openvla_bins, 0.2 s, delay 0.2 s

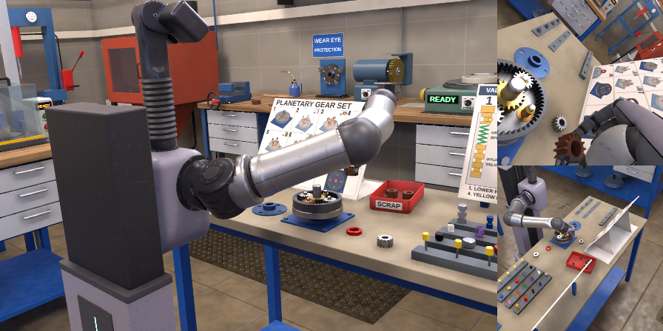R 269 6 1309, 6 97 24, -53 -17 83, 16, tips 13 19 104, 13 57 105, 6 38 53, -9 36 47. Base. Camera 1268, -6 -97 -24

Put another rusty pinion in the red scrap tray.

152 133 138 130 156 135 2 128 128 128 128 128 128 128 128 128 128 128 128 128 128 128
